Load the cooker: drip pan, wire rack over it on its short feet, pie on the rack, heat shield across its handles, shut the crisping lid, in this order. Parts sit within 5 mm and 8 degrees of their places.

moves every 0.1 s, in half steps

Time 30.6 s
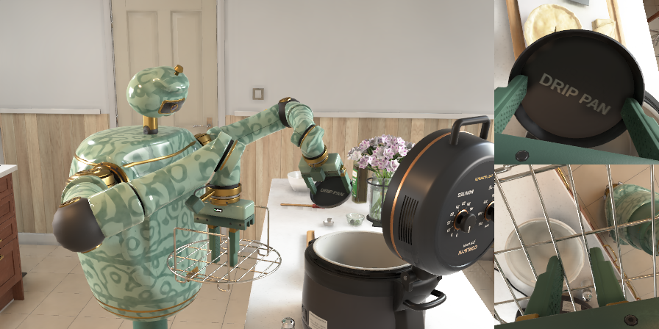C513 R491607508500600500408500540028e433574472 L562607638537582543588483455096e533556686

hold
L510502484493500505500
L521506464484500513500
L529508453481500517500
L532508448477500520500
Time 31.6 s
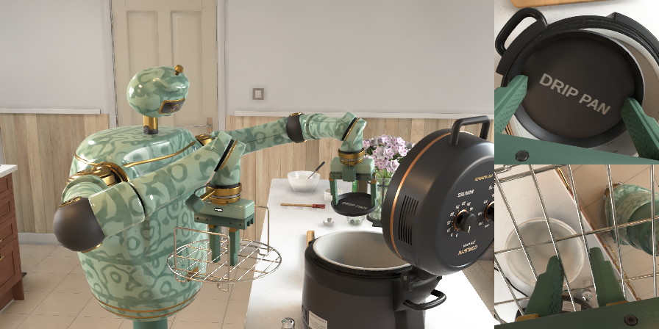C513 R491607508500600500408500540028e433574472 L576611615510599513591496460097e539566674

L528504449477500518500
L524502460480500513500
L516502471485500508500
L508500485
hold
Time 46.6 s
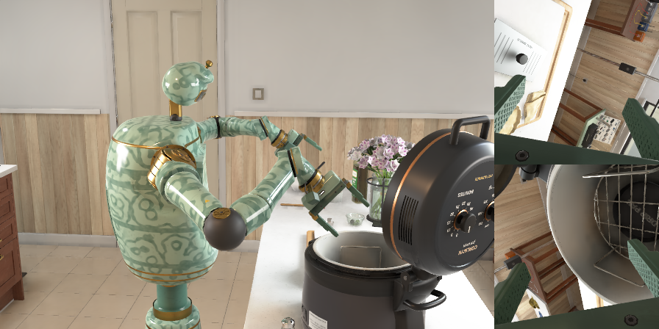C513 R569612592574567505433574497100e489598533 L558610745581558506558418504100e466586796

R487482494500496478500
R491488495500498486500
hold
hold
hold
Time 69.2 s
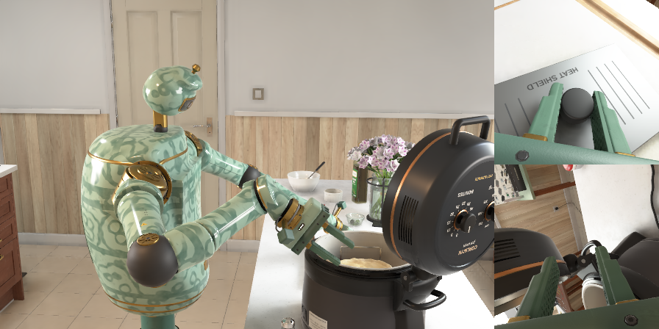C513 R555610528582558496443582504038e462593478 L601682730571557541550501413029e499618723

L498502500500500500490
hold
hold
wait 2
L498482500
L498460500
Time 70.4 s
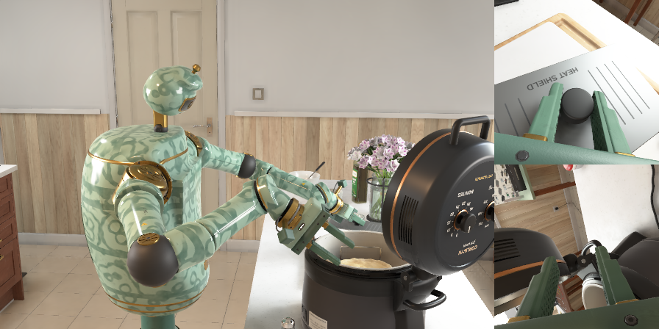C513 R555610528582558496443582504038e462593478 L600659727572558540548501412029e496609731

L494408440500518498500
L493412432500520500500
L493414428500520500500
L492418426500522500500
L492420422500522500500
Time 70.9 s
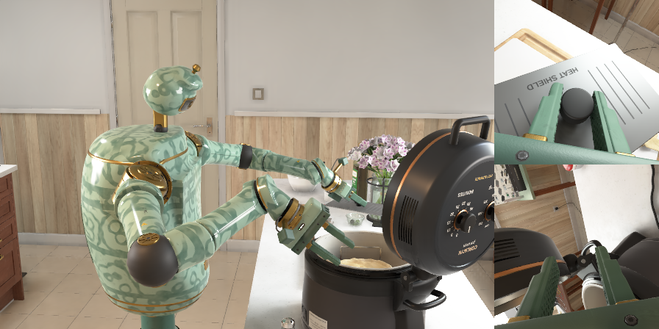C513 R555610528582558496443582504038e462593478 L599638711577558528534500406029e495601734

L491424416500522500500
L490430412500524498500e519476491
L489438407500526498500
L488444401500528500500
L487452397500528500500
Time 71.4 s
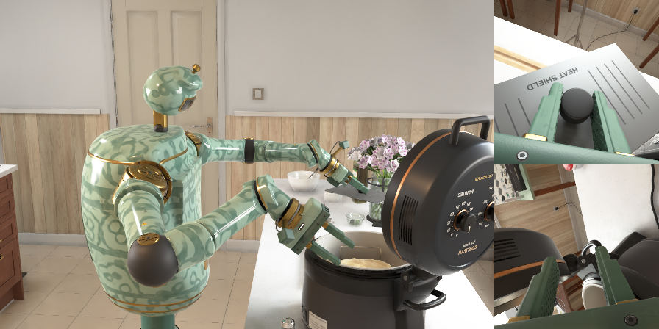C513 R555610528582558496443582504038e462593478 L596619684581558507509500400029e500596731

L487460395500528500500
L485464393500530500500
L485464393500530500500
L485464395498528498500
L485466395498528498500
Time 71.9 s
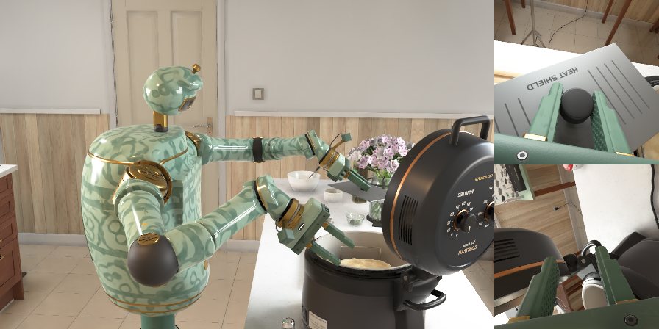C513 R555610528582558496442582504038e462593478 L592609655580558485482500402029e509594722

L483470393500530500500
L483478393500530500500
L483492393500530498500
L483506391500530498500
L483522393500530500500
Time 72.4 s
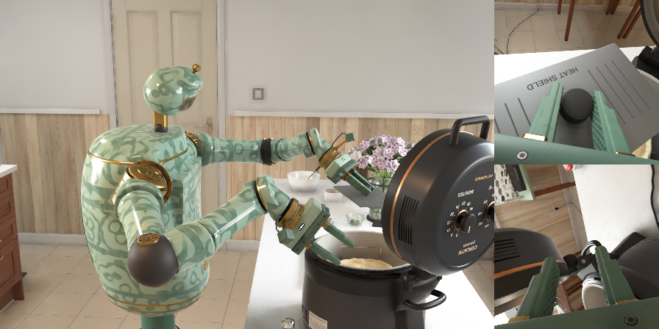C513 R555610528582558496442582504038e462593478 L588606626573557464455501411029e518593709

L483534397498528500500
L482542402498528500500
L483544409500526498500
L487536429500520498500
L488526451500514500500
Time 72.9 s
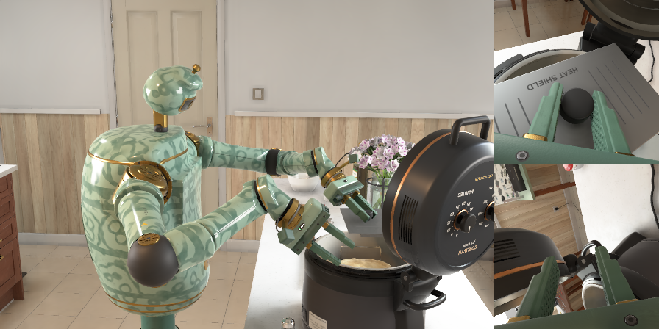C513 R555610528582558496442582504038e462593478 L584616600562557447435500424029e523599695

L492514477
L497504494
hold
hold
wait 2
R507468503500502498500 L498528500
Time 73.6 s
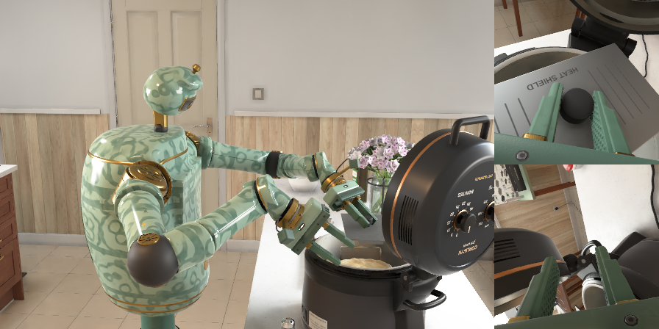C513 R555610528582558496443582504038e462593478 L583618597561558445433500426029e523600693

R517434505501504496500 L498558498
R524414508503504495500 L498566498498502498500
R526404510503502493500 L498564500
R526398512503502493500 L498558500500500500500
R526398510503504493500 L498548500
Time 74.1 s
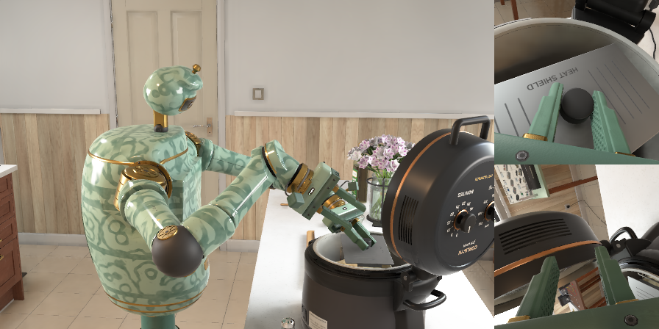C513 R561587530584554495446584507038e474589482 L583635597560557445432500426029e520610693

R528400510503504493500 L498536500
R532402513503504491500 L498524500
R535402515503506491500 L498512502
R539404514504506489500 L498502502500500500526
R547408517504506487500 L498502502
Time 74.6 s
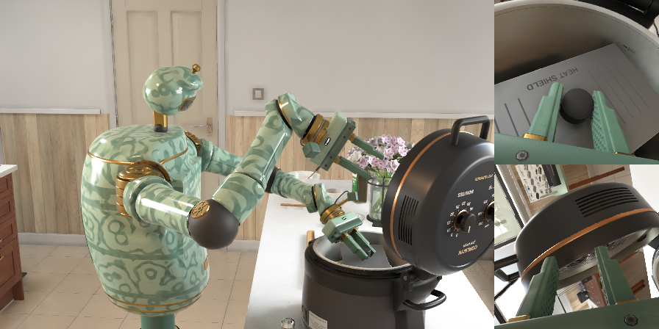C513 R570563532587549493452587512038e489579492 L583641597560557445432500426029e519612693

R553412518504508487500 L498500502
R556412521506508487500 L493484507
R558414521506508485500 L488466512
R560416521506508485500 L484452513
R564428522507508483500 L484448513
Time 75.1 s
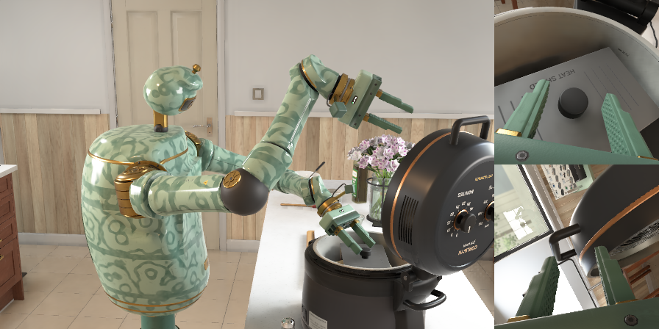C513 R587537538591539489464591520038e502568507 L581635599561557445433500426055e519610696

R573464525509510480500 L484438513
R579500524509512480500 L484428513
R566522520505510483500 L484424515
R545528515504506487500 L484424513
R521516507503502491500 L485438510
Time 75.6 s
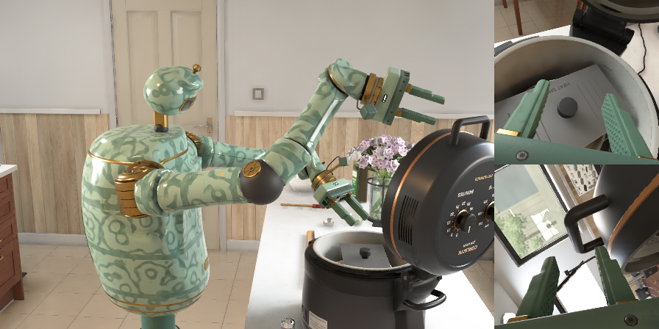C513 R604535544595527483478593528038e509568519 L577616603561557445433500426055e521599700

L489456508
L492476503e500494502
hold
R500502500 L500500500
hold
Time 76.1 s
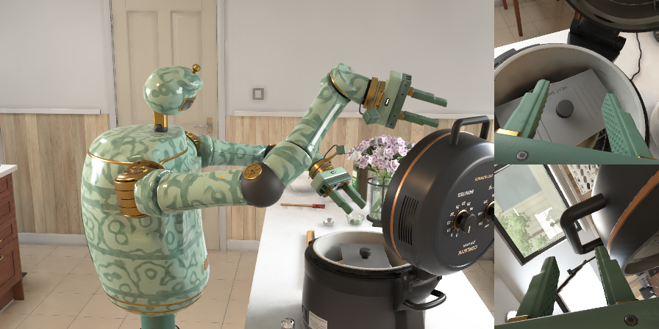C513 R605536544595526483480594529038e510569519 L575610604560557445432500426055e521596701

hold
hold
R528506496 L494500535500494500500
R559514488 L490502575500488500500
R564516492 L488502599500484500500
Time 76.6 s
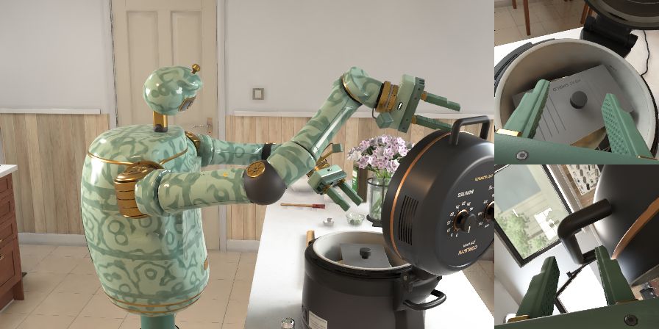C513 R614538542595526483480594529038e511569522 L574610614564557448437500422055e518596707

R556512495 L485504608500480500500
R543510493 L481504608500480500500
R533508493 L481502610500482500500
R519504495 L482502612500480502500
R508502499500500498474 L483504610500480502500
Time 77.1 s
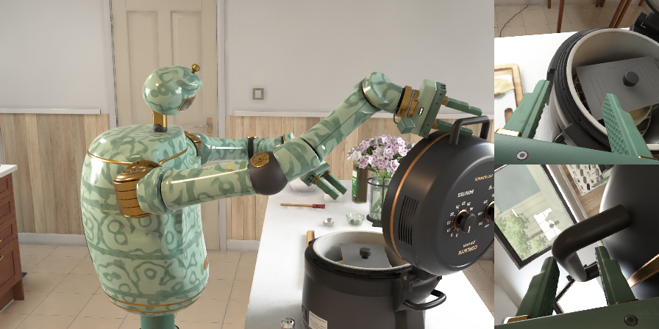C513 R622540541595526483480594529038e513566530 L569611644572557461452500412055e504595728

L485506610500480502500
R504504499 L485504610500480500500
L484504612502482500500
L484504612502482502500
L485504610500480502500
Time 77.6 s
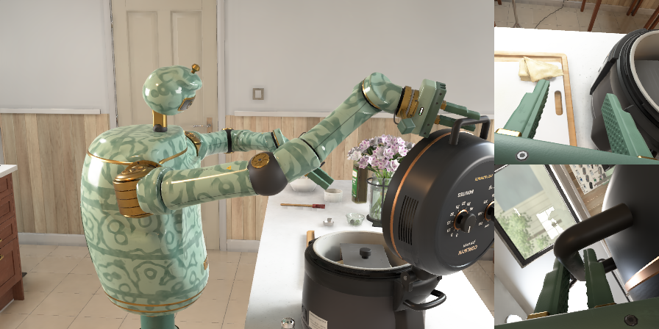C513 R623540540596524483481594529016e513566529 L565612675578557474469500405055e481590744

L486504602500482500500
L489502583500484500500
L491502560500488500500
L497502533
hold
